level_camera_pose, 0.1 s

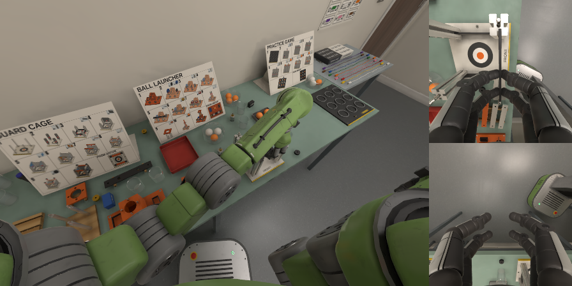R 596 535 162, 0 100 0, -85 0 -53, 29, tips 19 -23 146, 18 23 147, -18 23 147, -18 -23 147. L 218 561 359, 0 100 0, 48 0 -87, 0, tips 19 6 146, 18 -8 145, -18 -7 146, -18 7 146. Base. Camera 725, 0 81 58, 100 0 0
R649634291500600500415500447029t500500500i500500500m500500500r500500500 L555640340500600500548500413000t500500500i500500500m500500500r500500500 B500500500

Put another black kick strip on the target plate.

R649634291500600500415500447030t499499501r500500501 L555641340t500478487i500532479m500534477r500467478
